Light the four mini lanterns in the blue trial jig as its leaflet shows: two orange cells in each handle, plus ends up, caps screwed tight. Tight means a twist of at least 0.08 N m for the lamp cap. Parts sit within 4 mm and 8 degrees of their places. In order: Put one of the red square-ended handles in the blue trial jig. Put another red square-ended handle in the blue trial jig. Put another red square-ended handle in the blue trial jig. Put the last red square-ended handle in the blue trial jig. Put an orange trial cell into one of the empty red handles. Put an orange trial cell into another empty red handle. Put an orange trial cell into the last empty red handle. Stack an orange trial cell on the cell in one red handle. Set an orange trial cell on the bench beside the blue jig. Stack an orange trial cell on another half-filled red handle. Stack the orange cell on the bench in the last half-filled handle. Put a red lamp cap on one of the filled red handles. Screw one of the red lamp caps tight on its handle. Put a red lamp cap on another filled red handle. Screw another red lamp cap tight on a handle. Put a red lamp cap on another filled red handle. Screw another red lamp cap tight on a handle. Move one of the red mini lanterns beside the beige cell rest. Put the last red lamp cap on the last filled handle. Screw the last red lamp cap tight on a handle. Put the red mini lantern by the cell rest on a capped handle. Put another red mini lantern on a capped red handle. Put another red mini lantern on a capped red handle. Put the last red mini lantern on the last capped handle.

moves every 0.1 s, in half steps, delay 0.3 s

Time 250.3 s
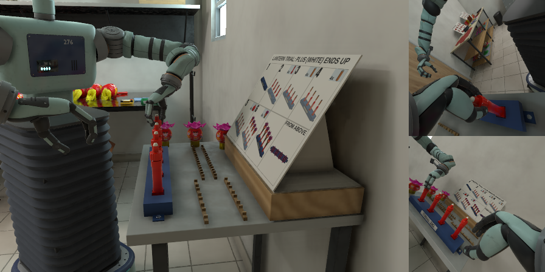C516 R443539370526589537586461534030t513518605i518560605m504561605e358484383 L464553465500600500570500571019t513475604i518443605m503445604e482502553

L498496501502564499500t500501500i500499500m500499500
L497496503502536499500t500501500i500499500m500498500
Lt500502500i500498500m500498500
Lt500502500i500498500m500497500
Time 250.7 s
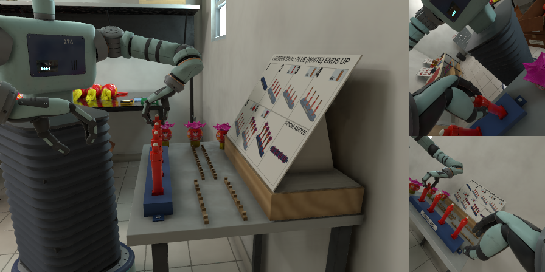C516 R443540370526589537586461534030t513518605i518560605m504561605e358484383 L464553464500600499599500512020t513476604i518443605m503444605e481504538

L500498503500500500500t500507500i500494500m500494500
Lt500507500i500495500
Li500497500
Lm500498501
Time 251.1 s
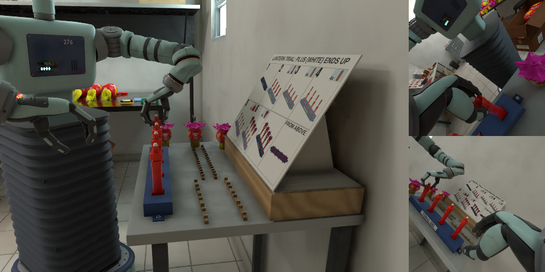C516 R443539370526589537586461534030t513518605i518560605m504561605e358484383 L464552465500600500600500502025t513478604i518440605m503441605e480503534

L498498501500496500500
L498498501500472500500t500501500
L497498503500444500500
L498498504500422500500
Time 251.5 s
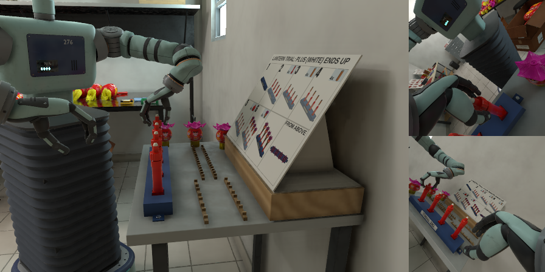C516 R443540370526589537586461534030t513518605i518560605m504561605e358484383 L464553464500600500600500502036t513484604i518436605m503436605e480504534

L500496503500406500500
L500496503500400500500
L498496501500398500500
L498498501497398500500
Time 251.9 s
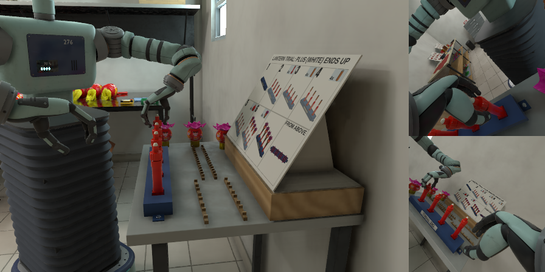C516 R443540370526589537586461534030t513518605i518560605m504561605e358484383 L463553464500600501588499548037t513485604i518436605m503436605e482504543

L498496501497400500500
L496496501500400500500
L496496501499400498500
L499496498497398497500
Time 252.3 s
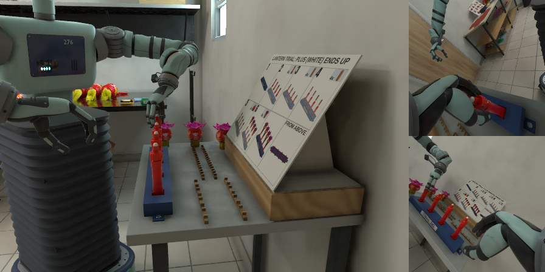C516 R443539370526589537586461534030t513518605i518560605m504561605e358484383 L464553464500600502520498598037t513485604i518436605m503436605e482499558

L499496498499398498500
L499496498499398498500
L500496500500400497500t500497500i500503500m500503500
L499494498500414497500t500492500i500508500m500509500
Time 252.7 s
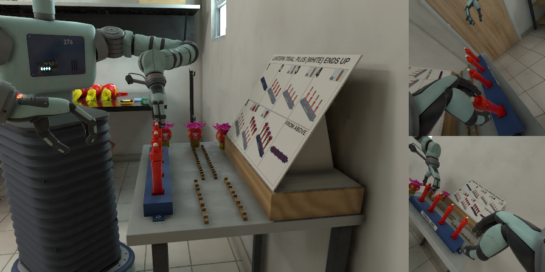C516 R443539370526589537586461534030t513518605i518560605m504561605e358484383 L463553464499600501454498589037t513485604i518436605m503436605e482500555

L499494498502432496500t500488500i500512500m500512500
L498496501502464496500t500496499i500502499m500502499
L500496503500498497500t500501500i500501500m500502500
L498498504502530499500t500496499i499504499m500503499
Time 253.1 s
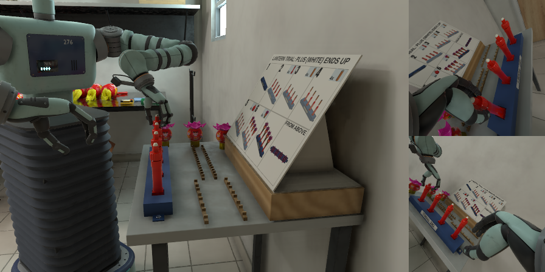C516 R443540370526589537586461534030t513518605i518560605m504561605e358484383 L463553464498600500408499539027t513481604i518441605m503441606e482501539

L498498504500556500500t501489498i499509499m500506499
L501498504500578500500t501482495i499512496m501507497
L500498506500594500500i500511497e504502581
L498498504498600501500m501507498
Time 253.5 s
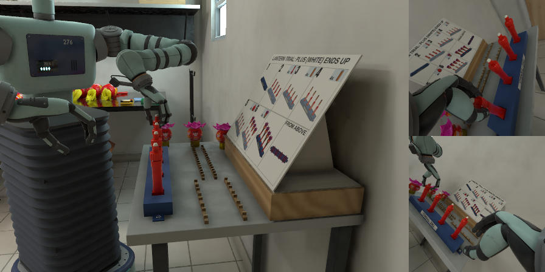C516 R443540370526589537586461534030t513518605i518560605m504561605e358484383 L463553464500600501411499545021t513478604i518445605m503445605e481500536

L500498503498600501500
L500498503498600501500
L500498503498602501500
L503498503497600503500
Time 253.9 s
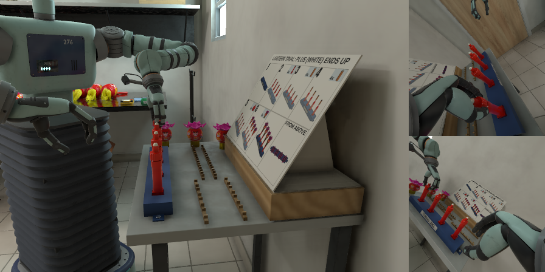C516 R443539370526589537586461534030t513518605i518560605m504561605e358484383 L463553464500600502462498592018t514477604i518446605m504446605e482501552

L503498503498598504500
L501498502500600503500
L498498501500602503500
L498498501501602502500
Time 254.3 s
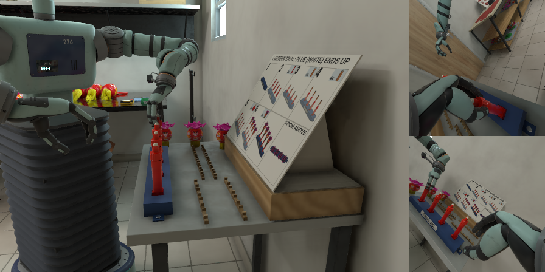C516 R443540370526589537586461534030t513518605i518560605m504561605e358484383 L463553465501600501545499589018t514477604i518447605m504446605e482499556

L498498501500598500500t500488497i499508498m500505498
L498496501500586500500t500496499i500503499m500502499
L498496501501568502500t500501500i500499500m500499500
L498496501501538502500t500501500i500499500
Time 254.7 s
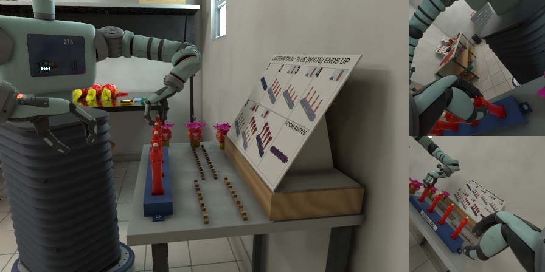C516 R443540370526589537586461534030t513518605i518560605m504561605e358484383 L464553465500600500591500542018t514477604i518447605m504446605e482502546

L498498501502512499500t500501500i500498500m500498500
Lt500502500i500498500m500497500
Lt499506500i500493500m500493500
Lt499508500i500492500m500492500
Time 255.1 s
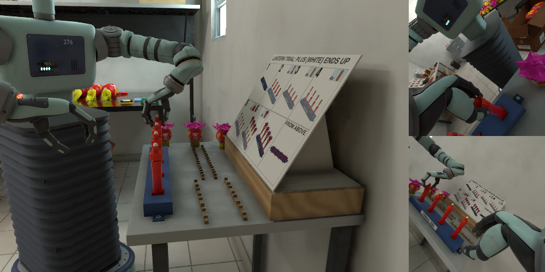C516 R443540370526589537586461534030t513518605i518560605m504561605e358484383 L464553464499600500600501502022t514479604i518445605m504444606e481502534

Lt499505500
Li499497500
hold
L497496503500478500500
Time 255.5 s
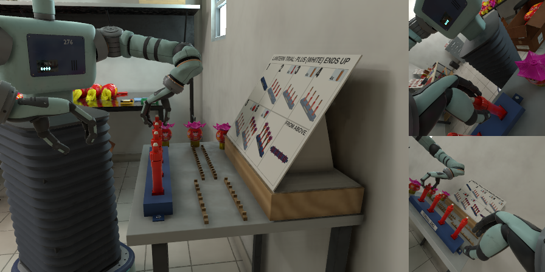C516 R443539370526589537586461534030t513518605i518560605m504561605e358484383 L464553464500600501600500502034t513484604i518438605m503437606e481502533

L497496503500450500500
L498496504497426500500
L500498506497408500500
L498498504500400500500
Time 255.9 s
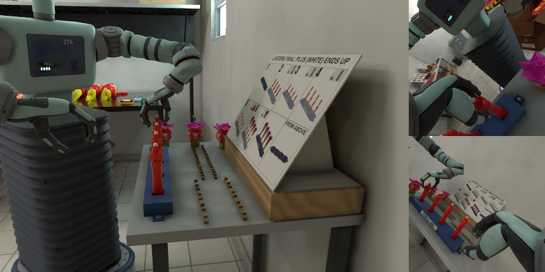C516 R443540370526589537586461534030t513518605i518560605m504561605e358484383 L463553464500600501599500514037t513485604i518436605m503435606e481503535

L498496501500400500500
L498496501498400501500
L498498501497398500500
L496498501499400498500
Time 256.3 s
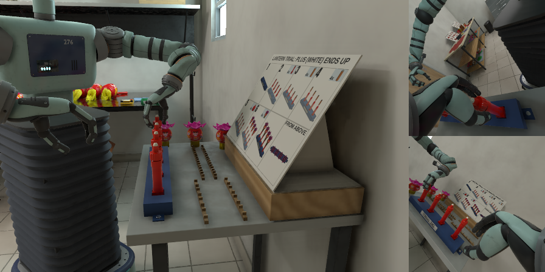C516 R443539370526589537586461534030t513518605i518560605m504561605e358484383 L463553464501600501566499575037t513485604i517436605m503435606e482502550

L496496501500400500500
L500496500497398500500
L502496499497398500500
L500496500499398498500
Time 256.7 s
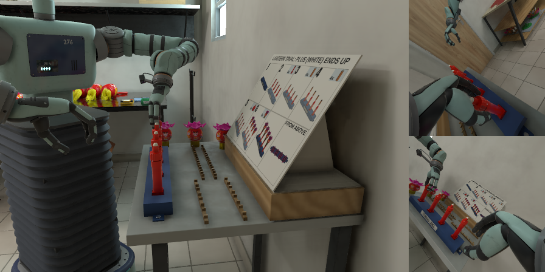C516 R443539370526589537586461534030t513518605i518560605m504561605e358484383 L463553465500600502496498600037t513485604i517436605m503435606e482497558

L499496498500398497500t500498500i500502500m500502500
L499496498502410496500t500492500i500508500m500508500
L500496500502428496500t500488500i500512500m500513500
L500496503500458497500t500495499i500503499m500502499
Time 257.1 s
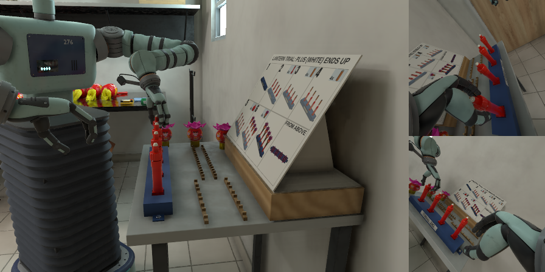C516 R443539370526589537586461534030t513518605i518560605m504561605e358484383 L463553464498600500427499568037t513485604i517436605m503435606e482500549

L500496503502490499500t500501500i500502500m500502499
L500496503502524499500t500496499i500505499m500503499
L498496504502552499500t501489498i500510498m500506499
L498498504500574500500t502482495i500513496m500507498e507514569
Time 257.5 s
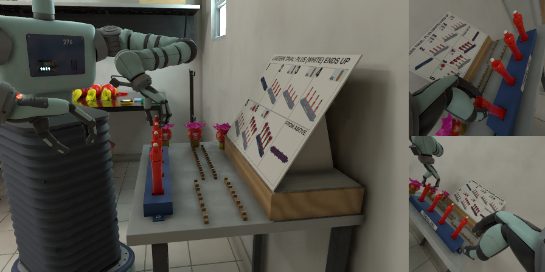C516 R443540369526589537586461534030t513518605i518560605m504561605e358484383 L463553464499600499405499531024t513479604i518443605m503442605e481498534

L498498504500590500500t501483495m500506498
L498498504500598500500t500483495m500507498
L500498503498602501500t500484495
L500498503498602501500
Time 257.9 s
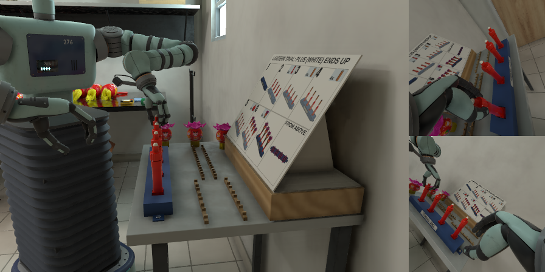C516 R443540370526589537586461534030t513518605i518560605m504561605e358484383 L463553464499600501427499568018t514477604i518447605m503445605e482501543

L501498504498602501500m501506498
L501498504497600503500
L501498502497598503500
L501498502498600501500
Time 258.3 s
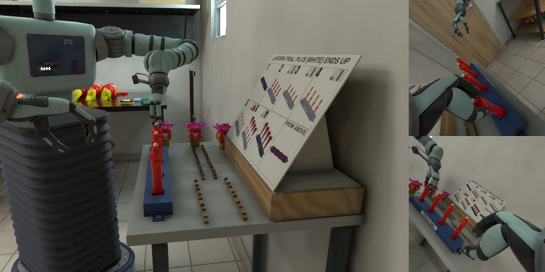C516 R443539370526589537586461534030t513518605i518560605m504561605e358484383 L463553464501600502496498600017t514476604i518447605m503446605e482498557

L498498501500602503500
L498498501501602502500
L498496501501600502500t499486496i499508498
L498496501501588502500t500494499i499503499m500502499
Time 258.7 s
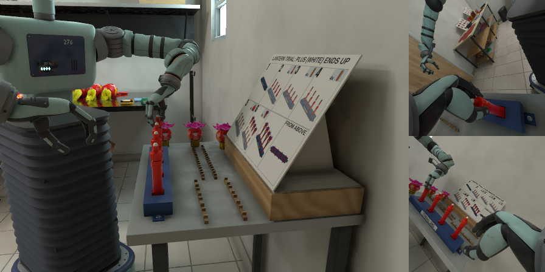C516 R443540370526589537586461534030t513518605i518560605m504561605e358484383 L463553465500600500573500568017t514476604i519447605m503446605e482500551

L498498501500572500500t500501500i500499500m500499500
L498496501500546500500t500501500m500499500
L498496501502518499500t500502500i500499500m500498500
Lt500502500i500498500m500498500
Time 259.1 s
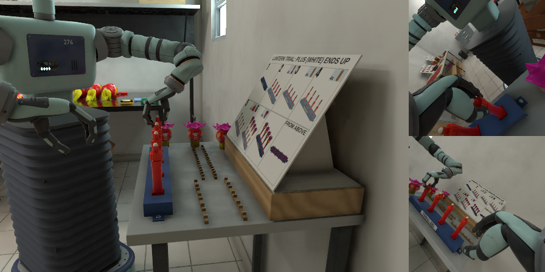C516 R443540370526589537586461534030t513518605i518560605m504561605e358484383 L464553464499600500599501515019t514477604i518447605m503445605e482502539

Lt499504500i500495500m500495500
Lt499507500i500492500m500493500
hold
L498498504t499504500
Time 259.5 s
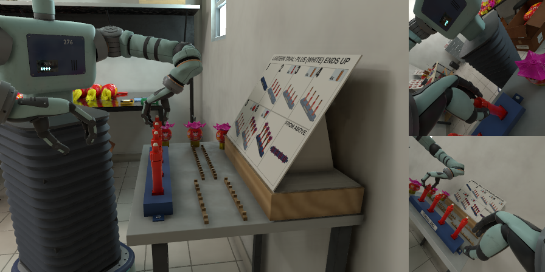C516 R443539370526589537586461534030t513518605i518560605m504561605e358484383 L464553464500600500600500501023t514479604i518444605m503443605e481502534

Li499498500
hold
L500498503
hold
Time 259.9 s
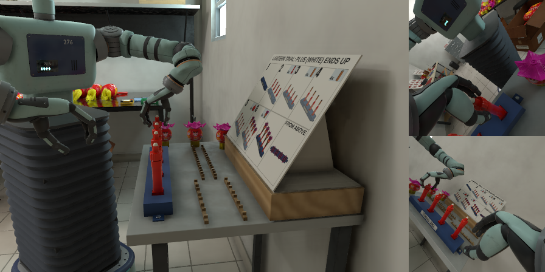C516 R443540370526589537586461534030t513518605i518560605m504561605e358484383 L464553464500600500600500501036t513485604i518437605m503437605e481502534

hold
L498498501500472500500
L498498501500440500500
L500496503500420500500
L498496504500406500500e508490573
L497496503497400500500
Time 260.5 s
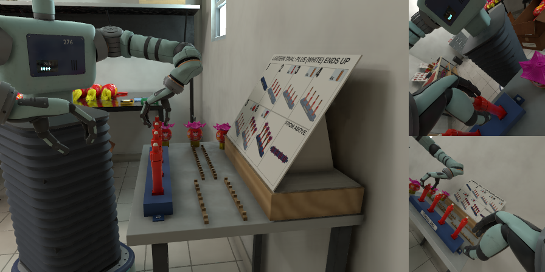C516 R443540369526589537586461534030t513518605i518560605m504561605e358484383 L464553464500600501599500517037t513486604i517437605m503436605e481502536

L498496501497398500500
L498496501498398501500
L497496500498400501500
L497496500499400498500
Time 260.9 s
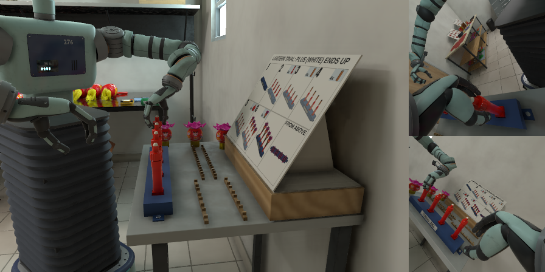C516 R443539370526589537586461534030t513518605i518560605m504561605e358484383 L464553465501600501563499577037t513486604i517436605m503436605e482500551

L497496500499398498500
L499496498497398500500
L499496498499398498500
L499496498499398498500
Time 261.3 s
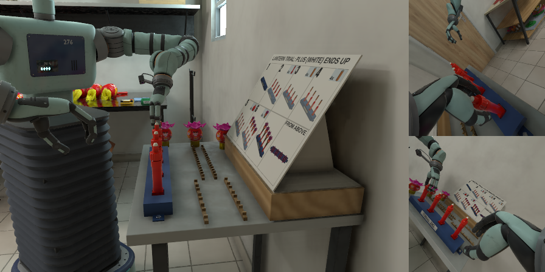C516 R443539370526589537586461534030t513518605i518560605m504561605e358484383 L463554465500600502491498600037t513486604i517436605m503436605e483495557

L499494498499400496500t500497500i500502500m500503500
L499494498500414497500t500491500i500508500m500509500
L499494498500432497500t500488500i500511500m500511500
L498496501502464496500t500496500i500502500m500501500
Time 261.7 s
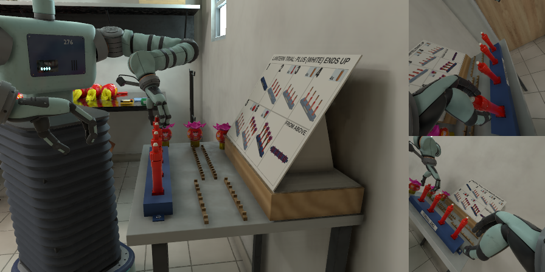C516 R443540370526589537586461534030t513518605i518560605m504561605e358484383 L464554464498600500424498565037t513486604i517437605m503436605e483499547

L500496503502498499500t501488497i500507498m500503498
L498496504500532500500t502479493i500512496m501506497
L498498504500560500500t503475490i500517494m501509497
L500498506500584500500t502477491
